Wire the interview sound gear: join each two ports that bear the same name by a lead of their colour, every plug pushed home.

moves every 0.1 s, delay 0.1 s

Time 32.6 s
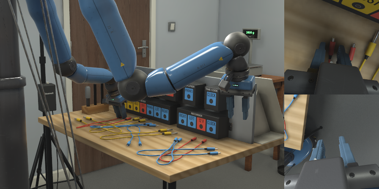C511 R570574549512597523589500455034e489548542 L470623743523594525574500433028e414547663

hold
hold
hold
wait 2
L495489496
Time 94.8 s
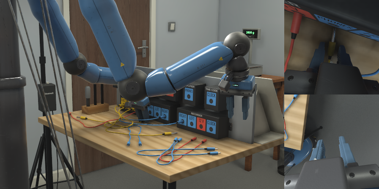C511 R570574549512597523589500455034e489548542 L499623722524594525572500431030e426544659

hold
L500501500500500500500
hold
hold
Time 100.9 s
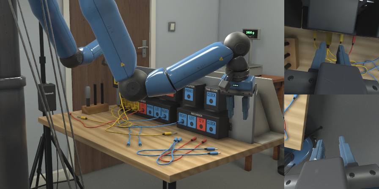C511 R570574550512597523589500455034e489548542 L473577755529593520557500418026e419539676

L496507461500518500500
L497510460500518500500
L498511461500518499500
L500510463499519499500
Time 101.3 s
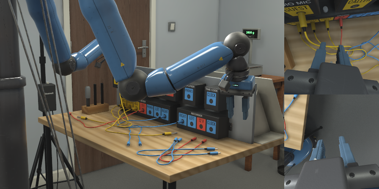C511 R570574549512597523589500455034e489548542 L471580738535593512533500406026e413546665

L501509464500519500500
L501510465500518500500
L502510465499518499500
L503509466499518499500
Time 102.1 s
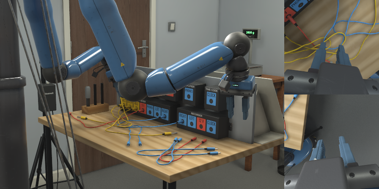C511 R570574549512597523589500455034e489548542 L474589708538592491478500403026e407552650

L504509468499519500500
L505510467499518499500
L504510468499518499500
L504509469500518499500
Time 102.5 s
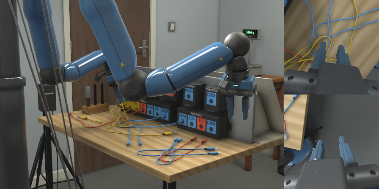C511 R570574549512597523589500455034e489548542 L476593693534592481451500413026e405553645

L504509468500518500500
L504509468499518500500
L504509468499518499500
L504510469499518499500
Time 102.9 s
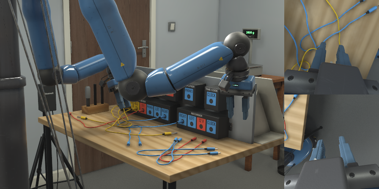C511 R570574549512597523589500455034e489548542 L477597679528592471429500429026e404553641

L504510469499518500500
L503509469500518500500
L503509469500518499500
L503509469499518499500
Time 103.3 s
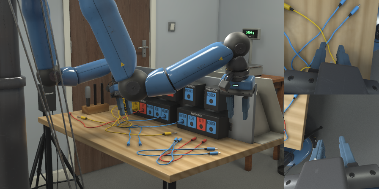C511 R570574549512597523589500455034e489548542 L479602665519591465412500452026e403553639

L504509469499518500500
L504509469499518500500
L503509470499518500500
L503509470499518500500
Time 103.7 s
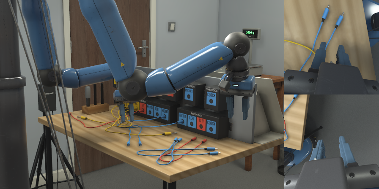C511 R570574549512597523589500455034e489548542 L480606651509591459402500478026e404553638

L503508471499517499500
L502507476499514499500
L501505483500510500500
L500502491500505500500
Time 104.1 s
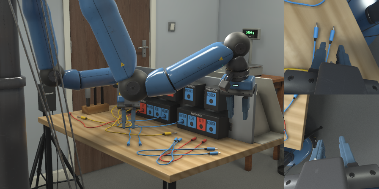C511 R570574549512597523589500455034e489548542 L482610640499591458400500501026e407553637

hold
hold
hold
hold
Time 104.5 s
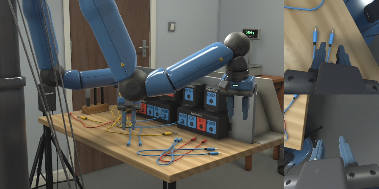C511 R570574549512597523589500455034e489548542 L482610639498591458400500504026e407553637

L500508495
L501518490
L500523488
L500523489
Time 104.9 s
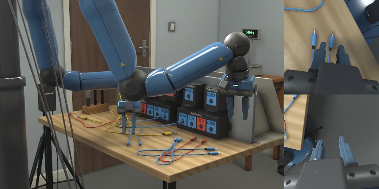C511 R570574549512597523589500455034e489548542 L482615636498590457400500504026e407553637

L500520493
L500514498
L500507500
hold
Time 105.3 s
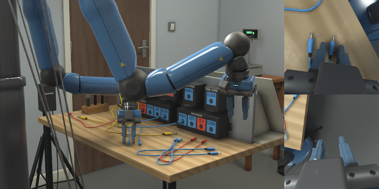C511 R570574549512597523589500455034e489548542 L482623633498590457400500504026e408553636

L500500500501501500473
hold
L500500500500500500500
hold
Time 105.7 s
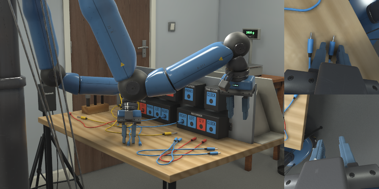C511 R570574549512597523589500455034e489548542 L482623633498591458400500505025e408553636

hold
hold
hold
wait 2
L500487500
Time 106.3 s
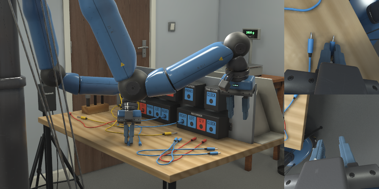C511 R570574549512597523589500455034e489548542 L482623633498591458400500505010e408553636

L499473501500499500500
L498467507500494500500
L497469514499489500500
L497477520499485500500
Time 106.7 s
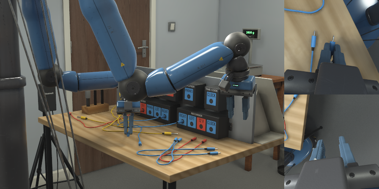C511 R570574549512597523589500455034e489548542 L481612635501591458400500498010e405553636

L496486523500482501500
L495490523500481501500
L496490523500482500500
L496491523500482500500
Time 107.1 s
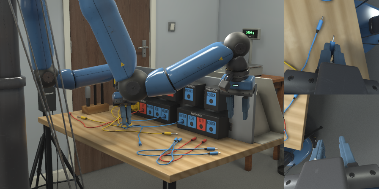C511 R570574550512597523589500455034e489548542 L480605645512590459404500472010e401554635

L496491524501481500500
L497492524501481500500
L497493523500482500500
L497494523500482500500
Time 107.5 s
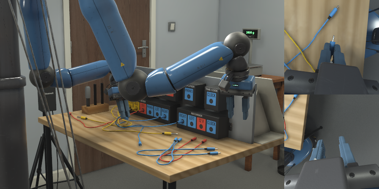C511 R570574549512597523589500455034e489548542 L478601656523591464416500446010e397554634

L498494523500482500500
L498495523500481500500
L498496523501481500500
L499498523501482500500
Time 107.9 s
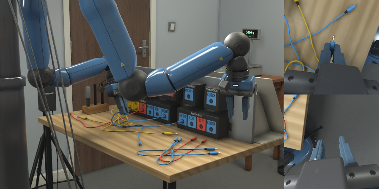C511 R570574549512597523589500455034e489548542 L477599666532590472435500424010e396554633

L499499523500482500500
L499498523500482500500
L499498523500481500500
L499498523500481500500
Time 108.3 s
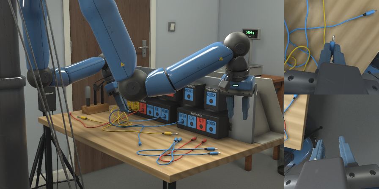C511 R570574549512597523589500455034e489548542 L477598676539590482458500409010e395554633

L499499523501482500500
L498499523501482500500
L498498523500482500500
L498498523500481500500
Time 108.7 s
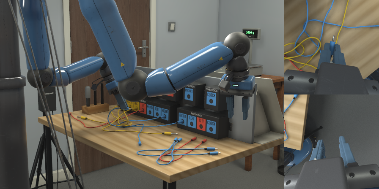C511 R570574549512597523589500455034e489548542 L476598686542591494485500401010e396554633

L499498523500481500500
L499498523500482500500
L499499523500482500500
L503503523500481501500
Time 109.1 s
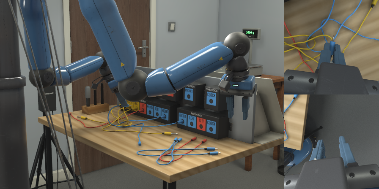C511 R570574549512597523589500455034e489548542 L476597697542590505513499401010e397554635

L508507523500481501500
L513510524501482500500
L515513524501482500500
L520516527500482500500
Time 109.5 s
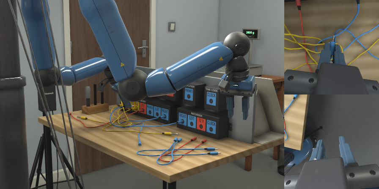C511 R570574549512597523589500455034e489548542 L480601707538591517541500409010e401554639

L524519529500483500500
L527522529500487500500
L528522527500491500500
L524516522
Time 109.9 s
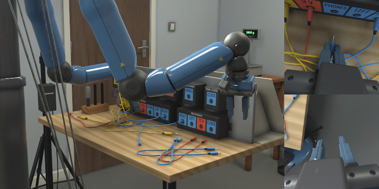C511 R570574549512597523589500455034e489548542 L491610720533591525560499420010e412551649

L518510516501499500500
L509504508
L503500502500500500500
hold
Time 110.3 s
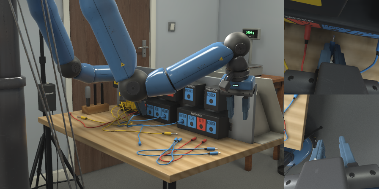C511 R570574550512597523589500455034e489548542 L497614725533591526563500422010e420547656

hold
hold
hold
hold
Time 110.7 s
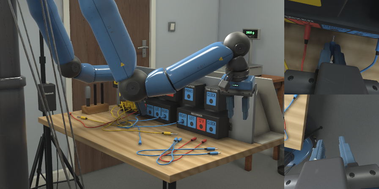C511 R570574549512597523589500455034e489548542 L497614725533591526563500422010e420547656

hold
L502499503
L506500506499500501500
L508500507
L507500506
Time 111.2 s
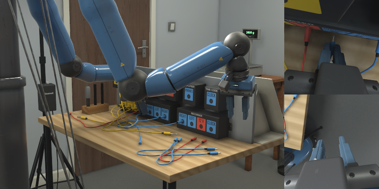C511 R570574549512597523589500455034e489548542 L499614727532591525563500422010e422546658

L506499505
L508499507501499499500
L509500508
L508499507501500499500
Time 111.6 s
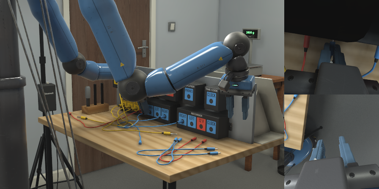C511 R570574549512597523589500455034e489548542 L501614729531592525563500422010e425544661

L509499507
L509498507
L509498508502500497500
L508498507
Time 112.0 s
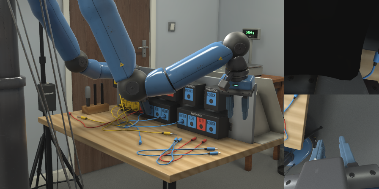C511 R569574549512597523589500455034e489548542 L502614730530592525563500422010e428542663

L503499504502500498500
L499500500502500499500
L498500499
hold
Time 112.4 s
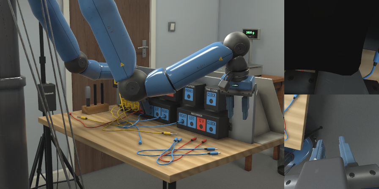C511 R570574549512597523589500455034e489548541 L502614730531591525563500422010e426543662

hold
hold
hold
L499500499499500500513
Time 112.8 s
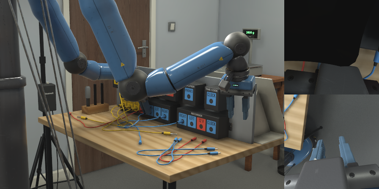C511 R570574549512597523589500455034e489548542 L502614730532591526563500422010e426544661

hold
hold
hold
hold
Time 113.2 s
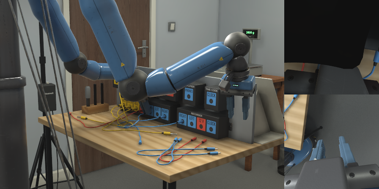C511 R570574549512597523589500455034e489548542 L502614730532591526563500422010e426544661

L500499500
L498493498
L494482495
L484475491500497500500
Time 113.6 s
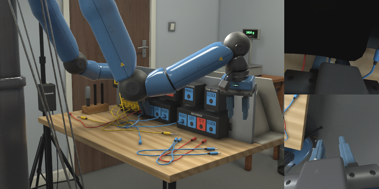C511 R570574549512597523589500455034e489548542 L501613729532591525563500422023e425544661

L472474487500493500503
L461477484500488501504
L455481483500485501500
L453484485500483500505
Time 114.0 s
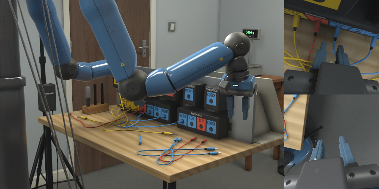C511 R570574549512597523589500455034e489548542 L490602724529591528571500429024e415550652

L455487487499482500500
L459489491499481501500
L464492495499481501500
L469494499499481501500
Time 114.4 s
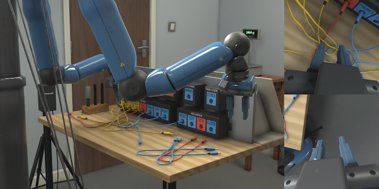C511 R570574549512597523589500455034e489548542 L471596718520592534587500450029e404553642

L474496502500481501500
L477497504500482501500
L479498506499482500500
L481499508499482500500
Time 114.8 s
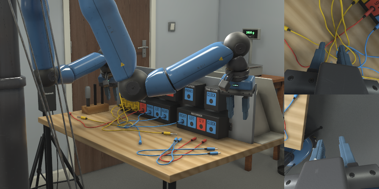C511 R570574549512597523589500455034e489548542 L459594718509592538597500476029e400554638

L483500509499482501500
L483500509499482500500
L483500508500482500500
L483500508500482500500
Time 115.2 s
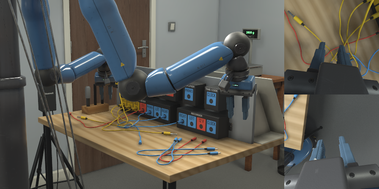C511 R570574549512597523589500455034e489548542 L451594722499593537600500504029e401554640

L483500508499482500500
L484500508499482500500
L484499508499482500500
L483499508500482500500
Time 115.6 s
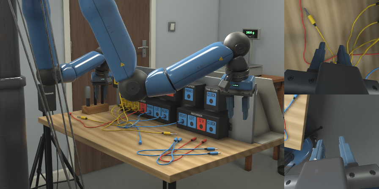C511 R570574549512597523589500455034e489548542 L444594726489593535595500531029e402553643

L483500507500482500500
L483500507499482500500
L484501507499482500500
L484503508500482500500
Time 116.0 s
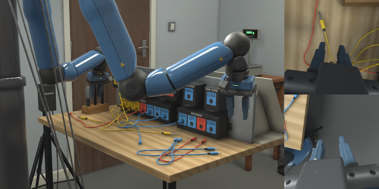C511 R570574549512597523589500455034e489548542 L436594729480594529583500556029e404553646

L484506507500482500500
L484515507499482500500
L485526506499484499500
L488531504500488499500
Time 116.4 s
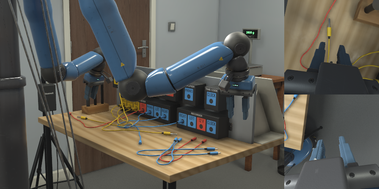C511 R570574549512597523589500455034e489548542 L429598732473594522564500577029e405552651

L493529501500493500500
L497520500
L500509500
hold
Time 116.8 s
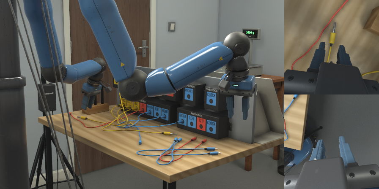C511 R570574550512597523589500455034e489548542 L426610733471594518554501584029e405551652

hold
hold
hold
L496508502
L492518505
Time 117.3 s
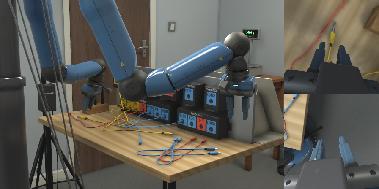C511 R570574549512597523589500455034e489548542 L426610733471594518555500584029e405551652

L491523507501500500500
L492524506
L495520503
L498513501
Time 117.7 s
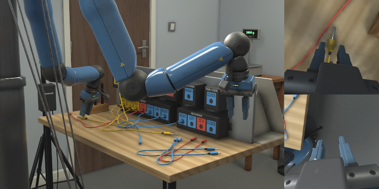C511 R570574549512597523589500455034e489548542 L423619736471594519554500584029e405551654

L500506500
L500502500
hold
L500500500500501499471
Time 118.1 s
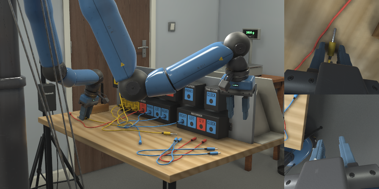C511 R570574549512597523589500455034e489548542 L422623736471594519555500584029e405551655

hold
L500500500500500500500
hold
hold
